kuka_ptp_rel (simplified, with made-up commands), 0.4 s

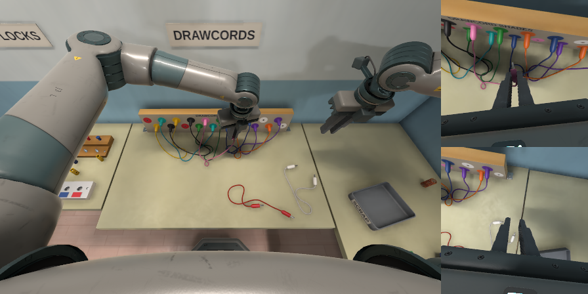R joints 98 70 -101 130 -100 80 -119, 503 -359 206, 21 0 -98, 0 -100 0, 20. L joints 88 7 -104 102 -106 82 -65, 552 -49 108, 19 7 -98, 30 -96 -1, 12. Torso joints 797. Base. Head 0 56. Camera 127 -3 663, 56 0 -83, 0 -100 0

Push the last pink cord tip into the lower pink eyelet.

R: PTP_REL {A1 0.02, A2 -0.08, A3 0.01, A4 0.08, A5 -0.02, A6 0.06, A7 0.15}
L: PTP_REL {A1 -3.59, A2 -3.13, A3 -2.03, A4 -11.56, A5 -1.65, A6 -6.41, A7 -17.21}
L: GRIP(0.2)
